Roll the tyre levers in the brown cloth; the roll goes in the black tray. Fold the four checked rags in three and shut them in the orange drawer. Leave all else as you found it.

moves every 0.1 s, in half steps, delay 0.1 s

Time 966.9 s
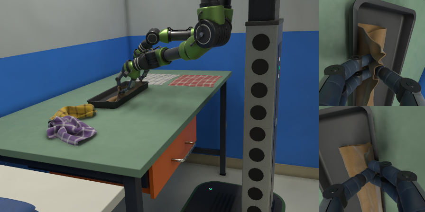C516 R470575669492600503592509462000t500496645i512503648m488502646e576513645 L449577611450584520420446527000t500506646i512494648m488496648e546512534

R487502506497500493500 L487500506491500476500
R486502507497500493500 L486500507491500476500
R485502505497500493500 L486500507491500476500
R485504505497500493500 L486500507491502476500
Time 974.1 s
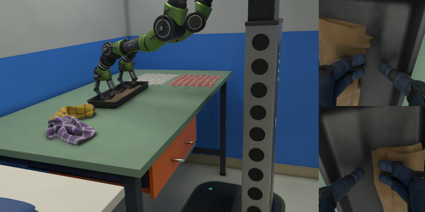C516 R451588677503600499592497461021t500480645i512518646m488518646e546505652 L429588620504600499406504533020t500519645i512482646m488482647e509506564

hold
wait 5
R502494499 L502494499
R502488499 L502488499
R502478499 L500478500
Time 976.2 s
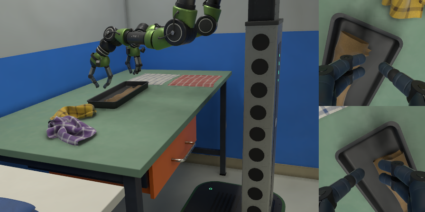C516 R460569687493600502573507432021t500480645i512518646m488518646e559510650 L427568607494600503400494502020t500519645i512482646m488482647e519511556

R512482512502512504500 L500484482502488504500
R508490507501506502500
hold
hold
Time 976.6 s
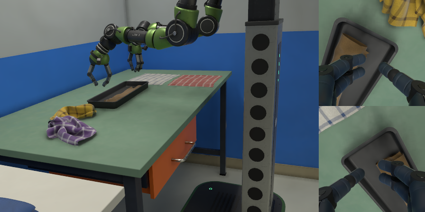C516 R461566690492600504568508427021t500480645i512518646m488518646e561510650 L427566604492600504400492495020t500519645i512482646m488482647e521511554

hold
R502498499
R502488499e496488502 L502488499e496488502
R502474499e496474502 L502474499e496474502
R502462499e496462502 L500460500e496462502
R502462499e496460502 L502462499e496460502
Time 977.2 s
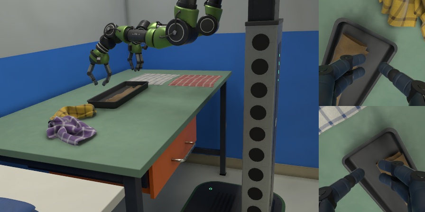C516 R462564690492600504568508427021t500480645i512518646m488518646e561509650 L427565604492600504400492495020t500519645i512482646m488482647e521510554

R502474499 L502474499
R502486499
hold
hold
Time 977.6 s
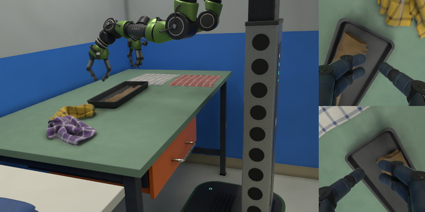C516 R462560690492600504568508427021t500480645i512518646m488518646e561504650 L427560604492600504400492495020t500519645i512482646m488482647e521505554

hold
hold
hold
B500505501
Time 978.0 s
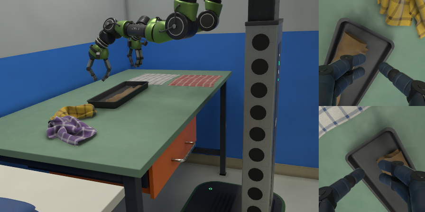C516 R461560690492600504568508427021t500480645i512518646m488518646e561504650 L427560604492600504400492495020t500519645i512482646m488482647e521505554

L502498499 B500514504
B499525507
B498536510
R497496488 B498545513
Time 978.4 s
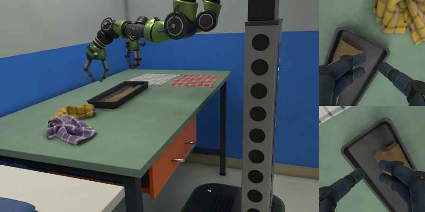C516 R458560683491600503569508428021t500480645i512518646m488518646e558504645 L424560597491600503401492494020t500519645i512482646m488482647e519505549

B498553515
B497559517
B497563518
B497565519
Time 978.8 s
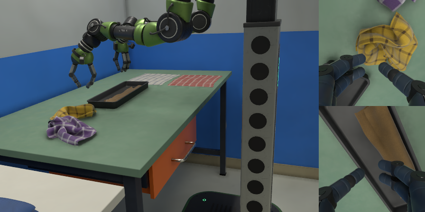C516 R444560654492600503572508431021t500480645i512518646m488518646e548504624 L415560567492600503401492489020t500519645i512482646m488482647e513505526

B497565519
B497563518
B497559517
B497554515
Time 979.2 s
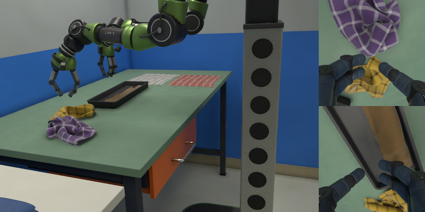C516 R430560621491600503576508435021t500480645i512518646m488518646e535504597 L406560532491600503402492484020t500519645i512482646m488482647e506505497

B498547513
B499539511
B499529509
B499517505
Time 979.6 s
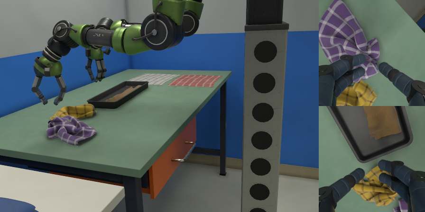C516 R421559596491600503578508438021t500480645i512518646m488518646e526504573 L400560506491600503402492480020t500519645i512482646m488482647e501505472

hold
hold
hold
hold
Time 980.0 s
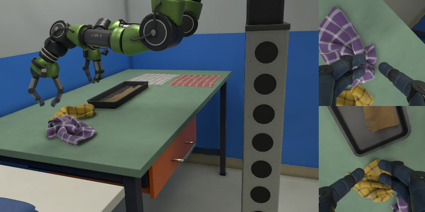C516 R421560596491600502578508438021t500480645i512518646m488518646e526504572 L400560506491600502402492480020t500519645i512482646m488482647e501505471

hold
hold
hold
hold
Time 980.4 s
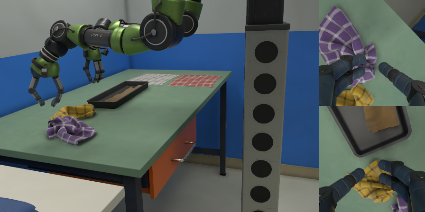C516 R421560595491600502578508438021t500480645i512518646m488518646e526504572 L400560505491600502402492480020t500519645i512482646m488482647e501505471

hold
Rt500499500i500501500m500502500 Lt500501500i500499500m500498500
R501498496500502500500t500491500i500510500m500510500 L504500499t500503500i500497500m500497500
R500498487499506502500t500491500 L505500496m500497500
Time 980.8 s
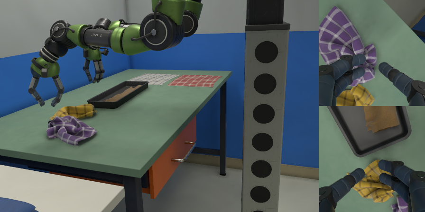C516 R421560595491600502578508438022t500480645i512519647m488519646e526504572 L400560505491600502402492480021t500520645i512482646m488482647e501505471

R497498476497512505500 L509502495499502498500
R496500466496518507500 L513502494499504498500
R494500452494524508500 L519506492499506498500
R493502442495530510500 L523508493499506496500
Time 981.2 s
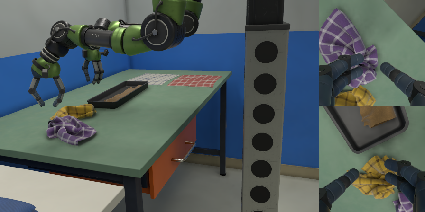C516 R420560591489599501573509433039t500471645i512528647m488527647e526504571 L401560505492600502402493481025t500522645i512479646m488479647e502505471

R491502434493534510500 L524508491499508496500
R490502430491536511500 L526508490499508496500
R490500428489536512500 L526508490499508496500
R489500426489536512500 L526510490499508496500
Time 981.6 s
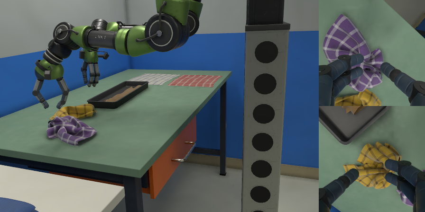C516 R419560581483599500559510420039t500471645i512528647m488528647e525504569 L405562503494600502401494485026t500522645i512479646m488479647e504506469

R489500426489536512500 L526510490499508496500
R490500428489536512500 L526508490499508496500
R491502428486536510500 L526508490499506496500
R491502428486538510500 L528510490496506495500
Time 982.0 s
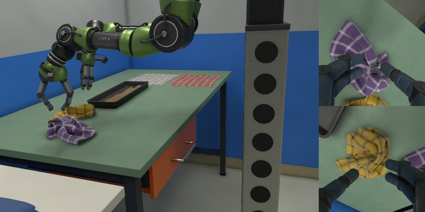C516 R416560569476597498541508409039t500471645i512528647m488528647e523503565 L409563502496600501401497490026t500522645i512479646m488479647e507506468

R491502428486536510500 L528510490498508494500
R490504428486536510500 L526512490499508496500
R486518431484536509500 L526522490499510496500
R483532434483536507500 L528536490499510498500
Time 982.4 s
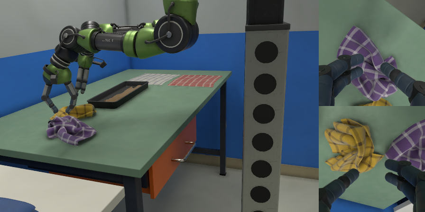C516 R414561557470595496521502402039t500471645i512528647m488528647e520502562 L413565500499600500400499494026t500522645i512479646m488479647e510506466

R480550439481536506500 L530550489499510498500
R479560444483534505500 L530560489500510500500
R482560451485530504500 L528560490500510500500
R484552459487524504500 L524552491500510500500
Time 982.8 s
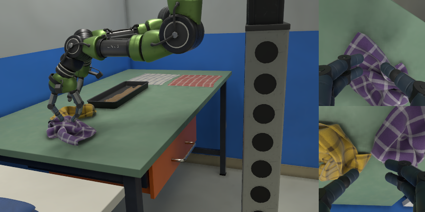C516 R410571546465593493499492400039t500471645i512528647m488528647e510498557 L418575498500600500400500500026t500522645i512479646m488479647e515507464

R490538472490518503500 L517538493
R492526481492512502500 L513524496
L508514500500502500500
hold
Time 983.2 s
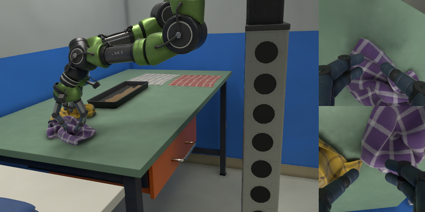C516 R408576542463593492491487401039t500471645i512528647m488528647e506495555 L420580497500600500400500503026t500522645i512479646m488479647e516507464

R502500499 L502500501
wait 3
R502500499
R502502499 L502500501
R502506499 L502504501
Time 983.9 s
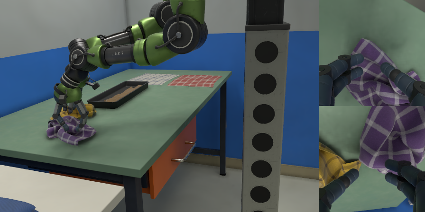C516 R408577541463593491490487401039t500471645i512528647m488528647e505495554 L421581497500600500400500504026t500522645i512479646m488479647e516507464

R502508501 L502508501
R501512502 L502510501
R500512500 L504510501
R500512500 L504510501
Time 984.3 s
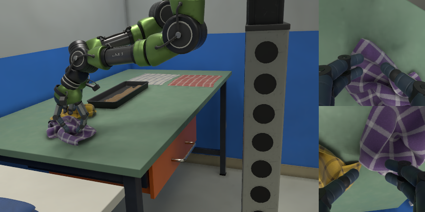C516 R408578542463592491490487401039t500471645i512528647m488528647e505494554 L421582497500600500400500504026t500522645i512479646m488479647e516507464

R502514499 L502510501
R502514499 L502510501
R502514499 L502510501
R500512500 L502510501
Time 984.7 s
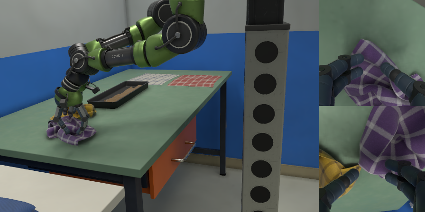C516 R408581541463592491490487401039t500471645i512528647m488528647e503493553 L421584497500600500400500504026t500522645i512479646m488479647e516507464

R501514502 L503510503
R500512500 L503510503
R501514502 L503510503
R500514500 L502510501
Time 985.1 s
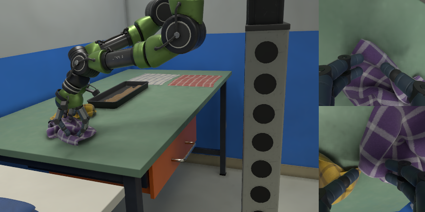C516 R408583541463592491490487401039t500471645i512528647m488528647e501492553 L421586498500600500400500504026t500522645i512479646m488479647e515507464

R500514500 L502510501
R500512500 L502510501
R502512499 L502510501
R502514501 L502510501
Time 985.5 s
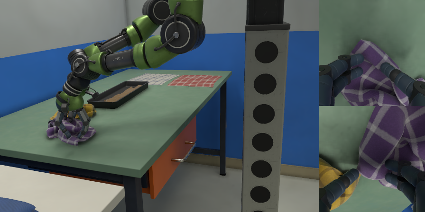C516 R407586541463592491490487401039t500471645i512528647m488528647e499490552 L421588498500600500400500504026t500522645i512479646m488479647e515507464

R502514501 L502510501
R501510502 L502508501
R500508500 L502506501
L502504501
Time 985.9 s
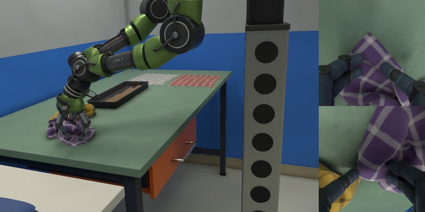C516 R407588541463592491490487401039t500471645i512528647m488528647e497489551 L421590498500600500400500504026t500522645i512479646m488479647e514507465

hold
hold
hold
R504500501t500505500i500495500m500495500
R502502501
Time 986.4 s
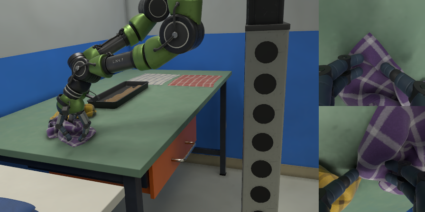C516 R407589541463592491490487401039t500471645i512528647m488528647e495488551 L421590498500600500400500504026t500522645i512479646m488479647e514507465

R502506501t500505500i500495500m500495500
Rt500505500i500495500m500495500
R502504501t500505500i500495500m500495500 Lt500501501
Rt500505500i500495500m500495500
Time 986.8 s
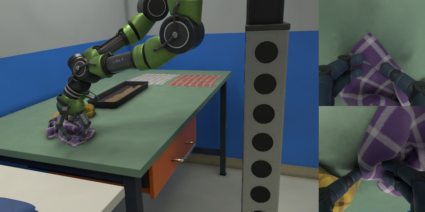C516 R407590541463592491490487401028t500477645i512522647m488522647e494487551 L421590498500600500400500504026t500522645i512479646m488479647e514507465

Rt500505500i500495500m500495500
Rt500505500i500495500m500495500
Rt500505500i500495500m500495500 Lt500499499
Rt500505500i500495500m500495500
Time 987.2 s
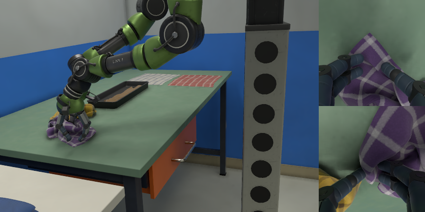C516 R407590541463592491490487401016t500483645i512517647m488516647e493486550 L421590498500600500400500504027t500523646i512479646m488479647e514507465

Rt500505500i500495500m500495500
Rt500505500i500495500m500495500
Rt500505500i500495500m500495500 L502500501
Rt500505500i500494500m500495500 L502502501
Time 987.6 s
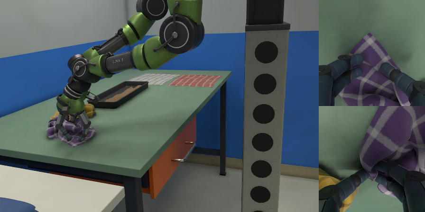C516 R407590541463593491490487401004t500489646i512511647m488510647e493486550 L421590498500600500400500504025t500522645i512479646m488479647e514507465

Rt500505500i500494500m500495500
Rt500506500i500494500m500494500 L502502501
R504498501t500507499i500493499m500493499 L502502499
Rt500505498i500495498m500496498
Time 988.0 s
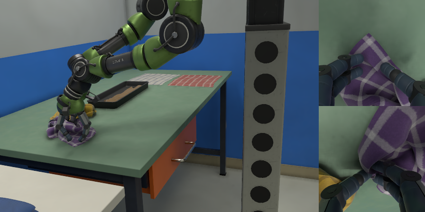C516 R407590541463592491490487401000t500492647i512508648m488507648e493486550 L421591498500600500400500504025t500522645i512479646m488479647e514507465

Rt500512495i500490496m500490496
Rt500517491i500485493m500486493
Rt500519490i500484493m500484493 Lt500501501
hold
Ri500484493 Li500499501
L502502501
Lt500499500i500501500m500501500
Lt500495500i500505500m500505500
hold
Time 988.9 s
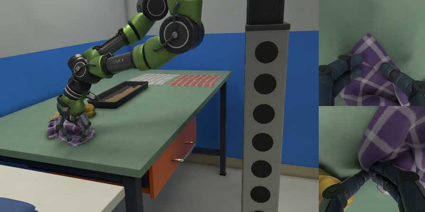C516 R407590541463592491490487401000t500494647i512506648m488506648e494486550 L421591498500600500400500504024t500521646i512480647m488480647e514507465

Lt500495500i500505500m500505500
L502504501t500495500i500505500m500505500
Lt500495500i500505500m500505500
Lt500495500i500505500m500505500
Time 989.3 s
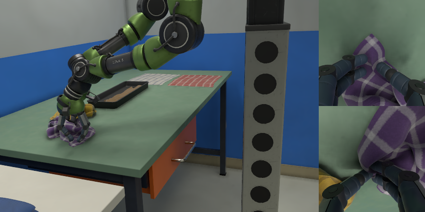C516 R407590541463593491490487401000t500494647i512506648m488506648e494486550 L421591498500600500400500504012t500515645i512486646m488486647e514507465

Lt500495500i500505500m500505500
Lt500495500i500505500m500505500
Lt500495500i500504500m500505500
Lt500495500i500505500m500505500
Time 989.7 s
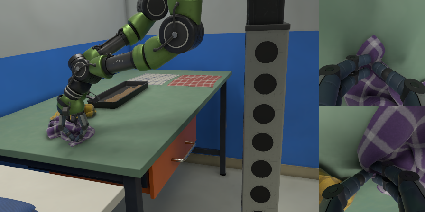C516 R407590541463592491490487401000t500494647i512506648m488506648e494486550 L421591498500600500400500504001t500509646i512490647m488491647e514507465

Lt500495500i500501500m500505500
Lt500499500m500506500
L504504499m500507499
Lt500493497i500506498m500505498
Lt500487494i500510496m500508495
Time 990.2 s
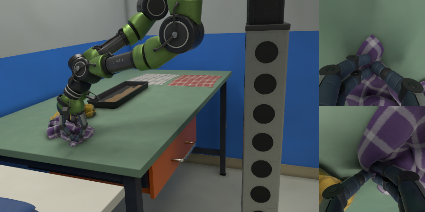C516 R407590541463592491490487401000t500494647i512506648m488506648e494486550 L421590498500600500400500504000t500509647i512490647m488495648e514507465

Lt500482491i500514494m500512493
hold
hold
hold
hold
L502504499
L502506499
hold
hold
L504504499
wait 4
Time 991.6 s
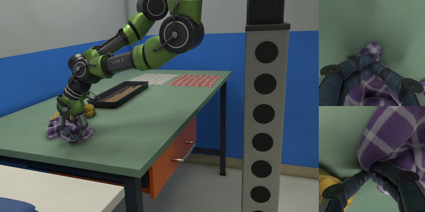C516 R407590541463593491490487401000t500494647i512506648m488506648e494486550 L421591498500600500400500504000t500507646i512492647m488494647e514507465

R502496501 L502502499
R502490501 L502498499
R505482503498502501500 L502488499
R507474504498504501500 L502478499
R510464505498506501500 L502466499501500502500
